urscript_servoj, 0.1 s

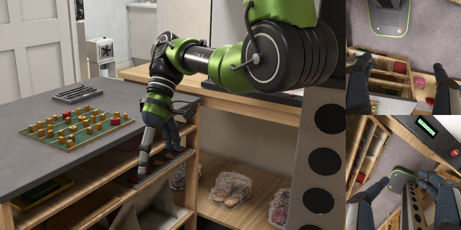R joints 82 -9 107 40 -110 78, 186 -505 172, 0 0 -100, -87 -50 0, 60, tips 0 -39 146, 12 38 146, -12 38 146. L joints -35 -32 118 -34 -109 -60, 223 190 139, 0 0 -100, 0 100 0, 126, tips 0 75 145, 12 -74 147, -12 -74 147. Torso joints 838. Base. Camera -140 870 533, 41 -84 -36, -90 -43 0
servoj([1.4330, -0.1570, 1.8703, 0.6930, -1.9267, 1.3618]) # right
rq_move(135) # right
set_thumb([0.000, -0.039, 0.146]) # right
set_index([0.012, 0.038, 0.146]) # right
set_middle([-0.012, 0.038, 0.146]) # right
servoj([-0.6169, -0.5518, 2.0621, -0.5872, -1.8968, -1.0393]) # left
rq_move(0) # left
set_thumb([0.000, 0.075, 0.145]) # left
set_index([0.012, -0.074, 0.147]) # left
set_middle([-0.012, -0.074, 0.147]) # left
set_torso([0.838])
set_base([0.000, 0.000, 0.0000])

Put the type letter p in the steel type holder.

servoj([1.4323, -0.1562, 1.8690, 0.6930, -1.9261, 1.3623]) # right
rq_move(133) # right
set_thumb([0.000, -0.040, 0.145]) # right
servoj([-0.6171, -0.5505, 2.0612, -0.5875, -1.8978, -1.0397]) # left
set_base([0.003, -0.025, 0.0988])
